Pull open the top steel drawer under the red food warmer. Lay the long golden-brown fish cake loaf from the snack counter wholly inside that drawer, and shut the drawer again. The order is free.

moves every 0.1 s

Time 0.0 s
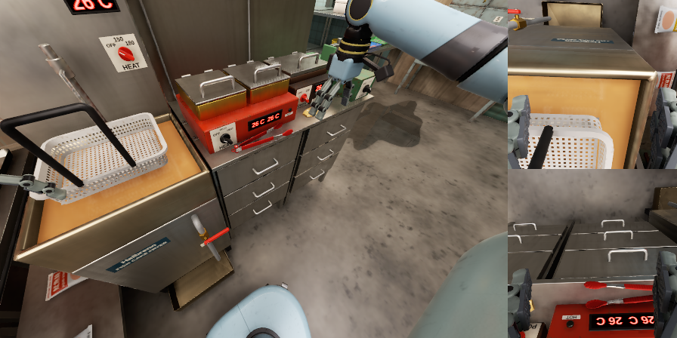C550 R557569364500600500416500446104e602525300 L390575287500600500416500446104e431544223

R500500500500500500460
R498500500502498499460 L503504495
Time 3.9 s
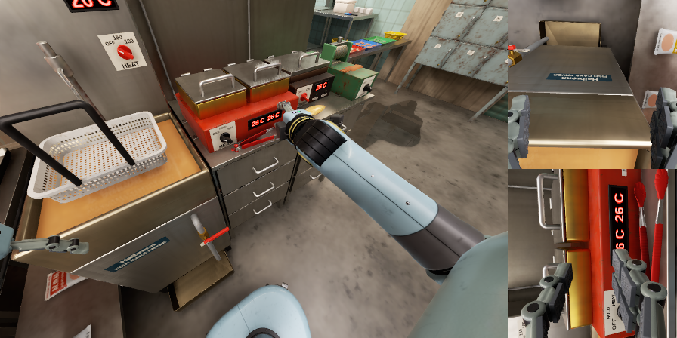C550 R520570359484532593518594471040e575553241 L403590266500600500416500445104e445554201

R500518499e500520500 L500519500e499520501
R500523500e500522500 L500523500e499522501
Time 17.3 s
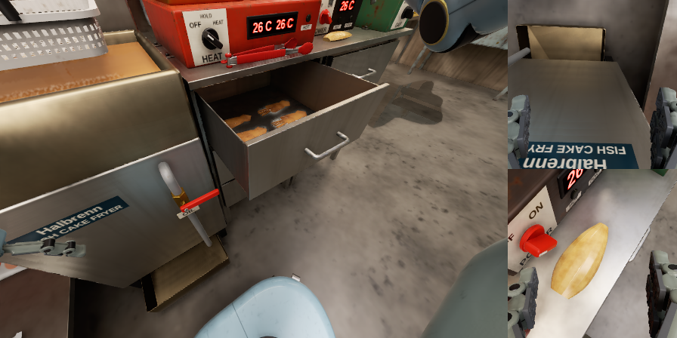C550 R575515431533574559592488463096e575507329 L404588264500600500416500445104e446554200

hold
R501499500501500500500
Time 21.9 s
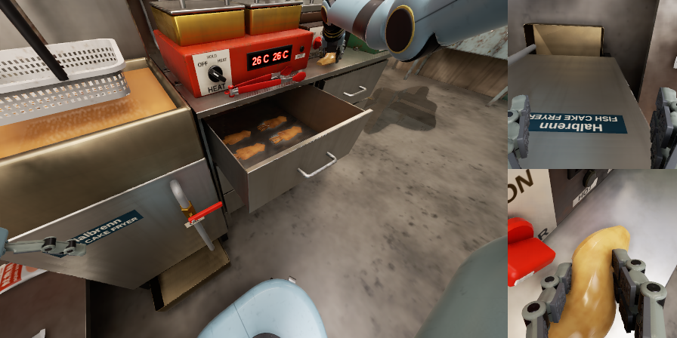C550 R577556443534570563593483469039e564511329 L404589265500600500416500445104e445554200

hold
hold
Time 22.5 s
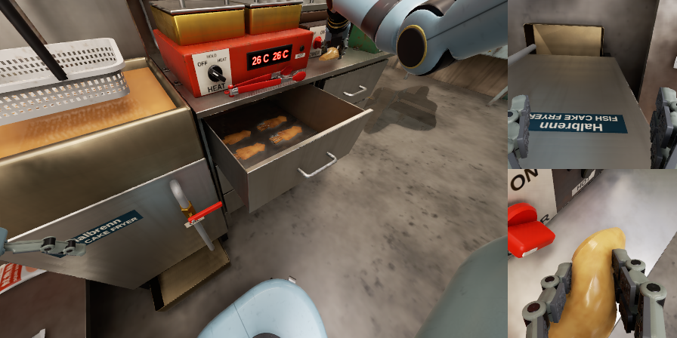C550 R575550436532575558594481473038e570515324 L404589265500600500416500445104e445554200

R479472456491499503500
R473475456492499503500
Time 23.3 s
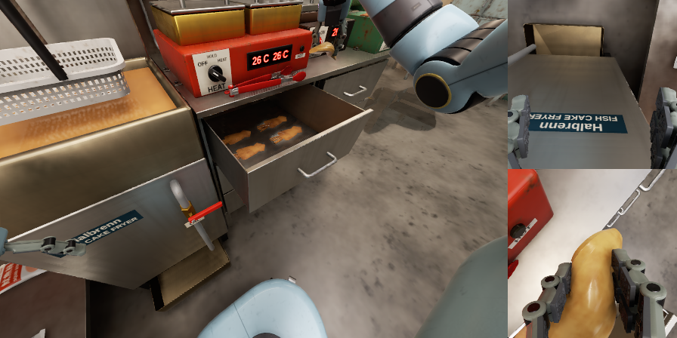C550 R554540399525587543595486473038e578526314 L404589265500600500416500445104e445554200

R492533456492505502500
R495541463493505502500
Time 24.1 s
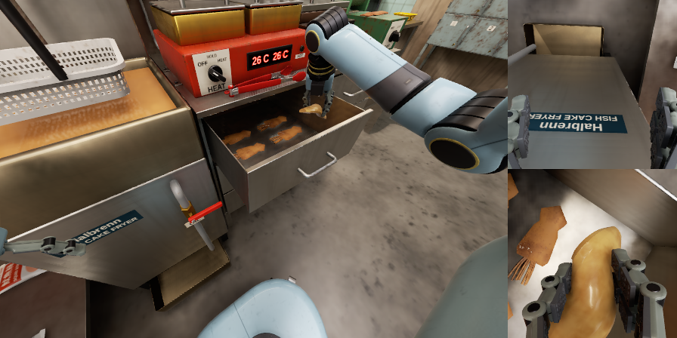C550 R552579377524593527592488461038e581539296 L404589265500600500416500445104e445554200

R500551490499504503500
R498547491499504503500
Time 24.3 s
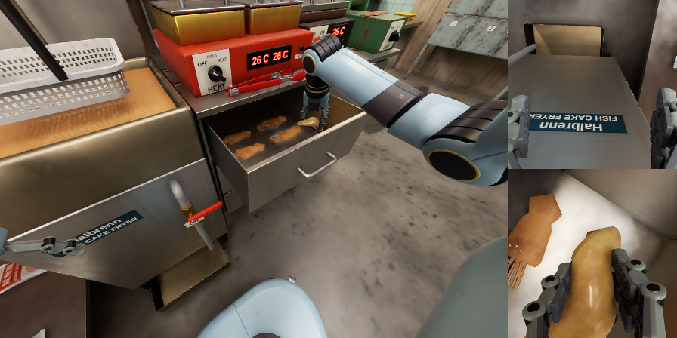C550 R552587376523594526591489460038e579542293 L404589265500600500416500445104e445554200

R497538493500503502500
R495529495500502502500
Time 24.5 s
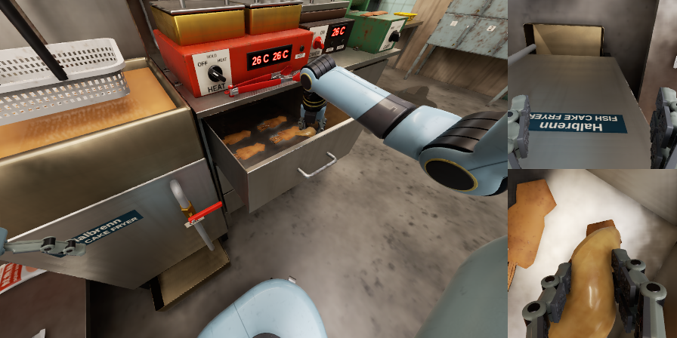C550 R551598374522595524590491457038e577544290 L404589265500600500416500445104e445554200

R494522495500501502500
R494518496500501502500
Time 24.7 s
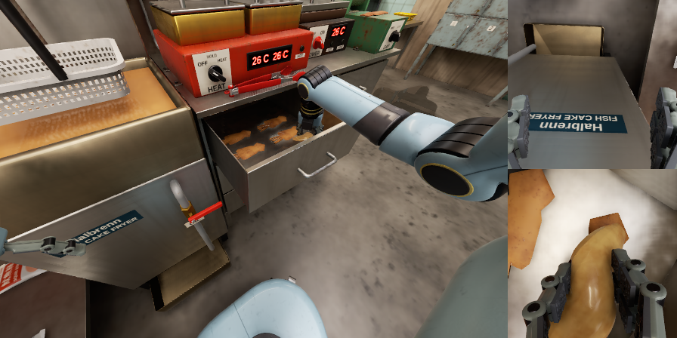C550 R551602373521595524589491456038e576545289 L404589265500600500416500445104e445554200

R496511497501501502496
R498504499501501501509
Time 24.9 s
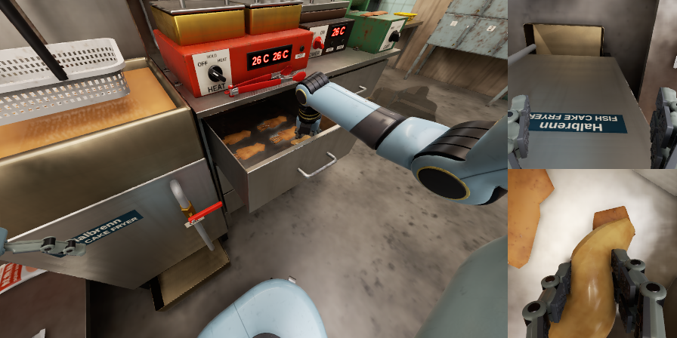C550 R549606372520595524589493455036e575545288 L404589265500600500416500445104e445554200

hold
R500499500
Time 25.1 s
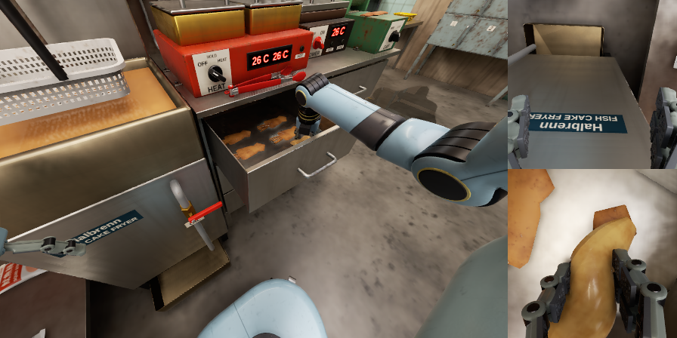C550 R549606372520595525589493455039e575545288 L404589265500600500416500445104e445554200

hold
R500499500
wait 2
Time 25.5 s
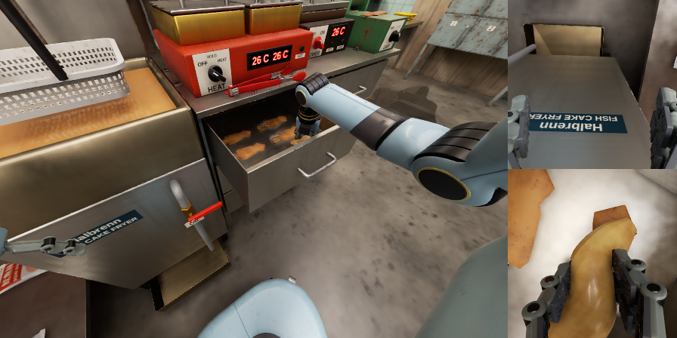C550 R549606372520595524589493455039e575545288 L404589265500600500416500445104e445554200

R500500500500500500540
R500500500500500500540
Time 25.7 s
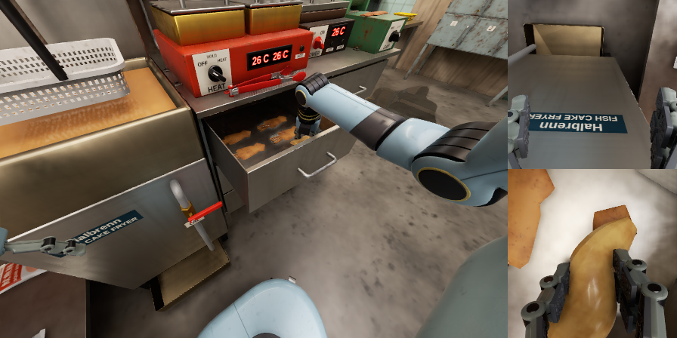C550 R549606372520595524589493455045e575545288 L404589265500600500416500445104e445554200

R500499500500500500535
hold
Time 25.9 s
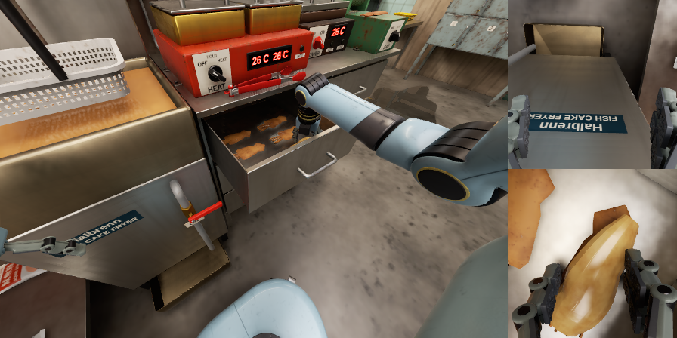C550 R549606372520595524589493455061e575545288 L404589265500600500416500445104e445554200

hold
hold
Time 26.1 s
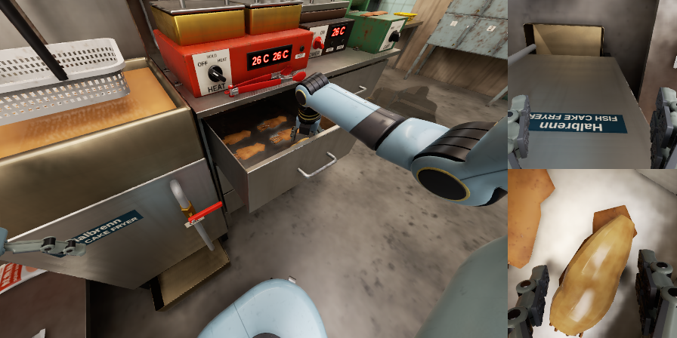C550 R549606372520595524589493455080e575545288 L404589265500600500416500445104e445554200

hold
hold
R499485499503498499500
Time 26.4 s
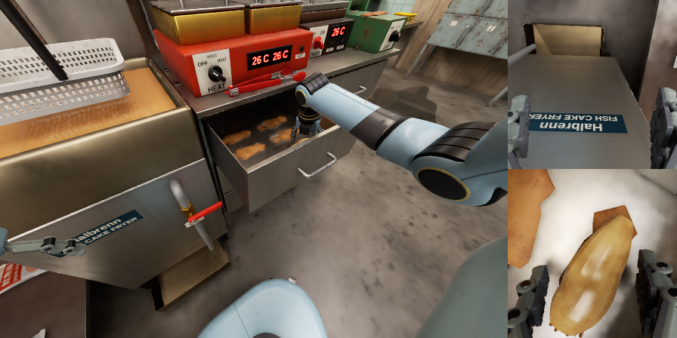C550 R549606372520595525589493455080e575545288 L404589265500600500416500445104e445554200

R498468500507496498500
R496453502511494496500
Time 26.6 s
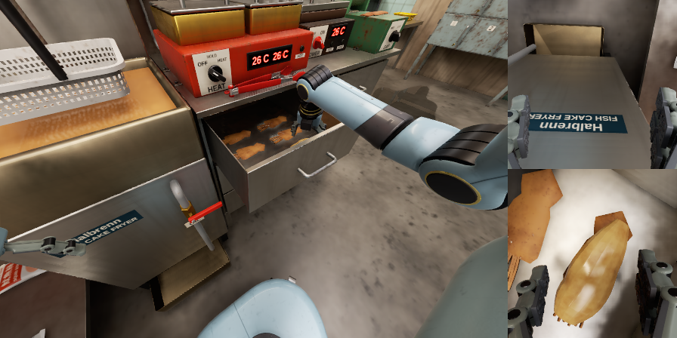C550 R549600372520593529590494457080e577545287 L404589265500600500416500445104e445554200

R496447504513494495500
R498442503515493495500
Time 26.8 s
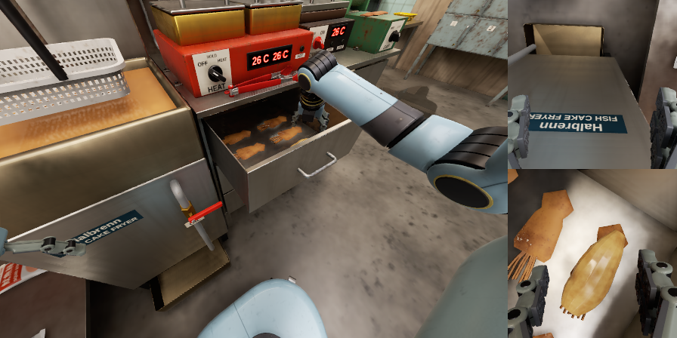C550 R548587373522589541592495461080e579545285 L404589265500600500416500445104e445554200

R501441500517493495500
R506444492518494495500 L501499500
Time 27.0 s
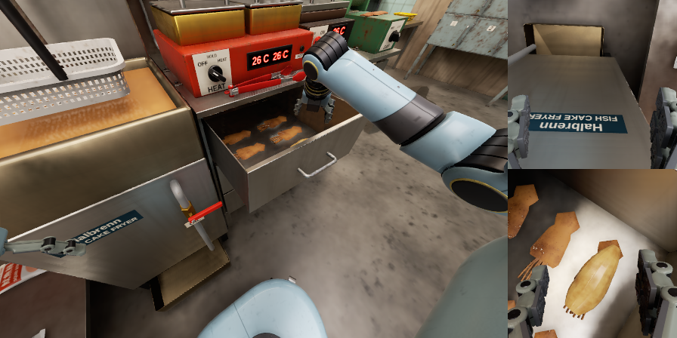C550 R548578373522584549593496464080e583545284 L404589265500600500416500445104e445554200

R510448485518494495500
R515456476518494494500
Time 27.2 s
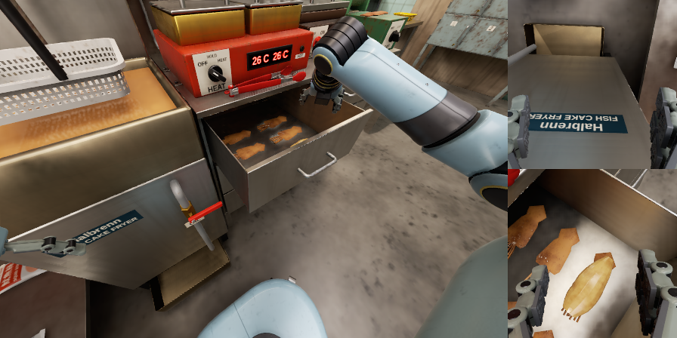C550 R550565369523574563595497469080e590543280 L404589265500600500416500445104e445554200

R519464467518495494500
R522476458517495494500
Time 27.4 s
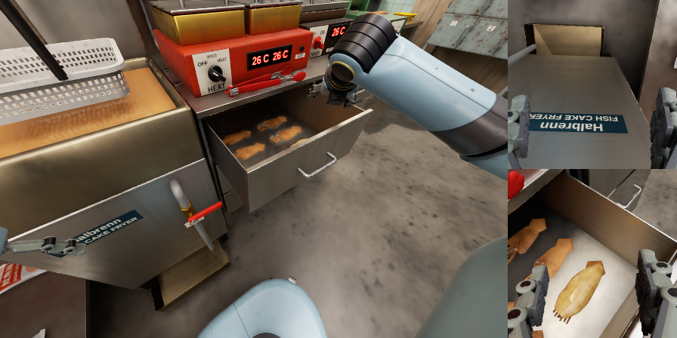C550 R554558362523565573596497472080e599540275 L404589265500600500416500445104e445554200

R524485453515495495500
R525496450512495496500
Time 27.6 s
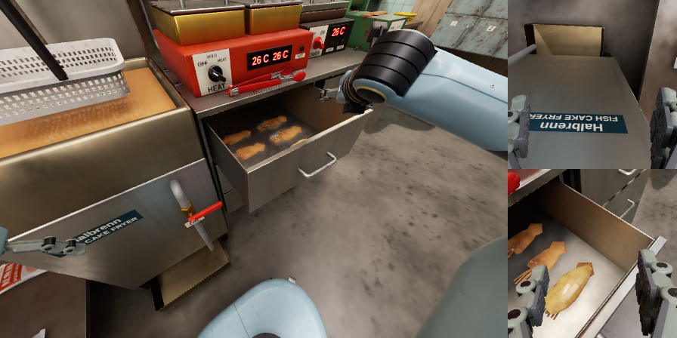C550 R559556353523556579597496475080e610534266 L404589265500600500416500445104e445554200

R524503449508495497500
R521512448504493498500
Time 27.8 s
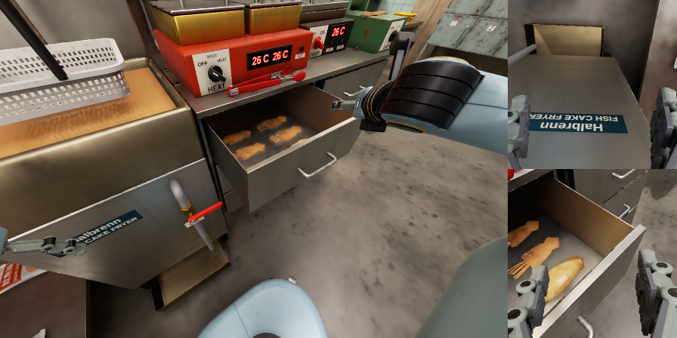C550 R564557342520552583598496479080e619526258 L404589265500600500416500445104e445554200

R518520451501491499500
R509533463495488500500
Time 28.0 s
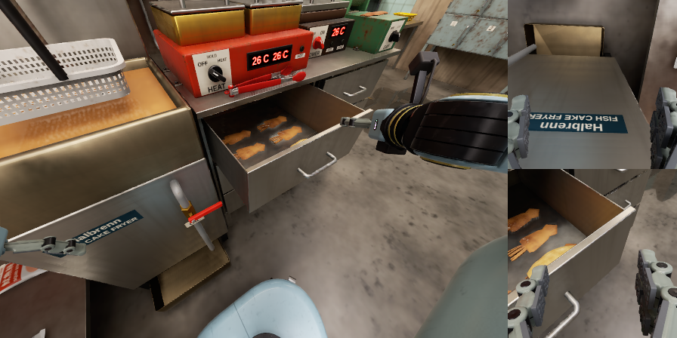C550 R567561333515552584599495486080e626517250 L404589265500600500416500445104e445554201

R499543478491487502500
R491546495489487504500
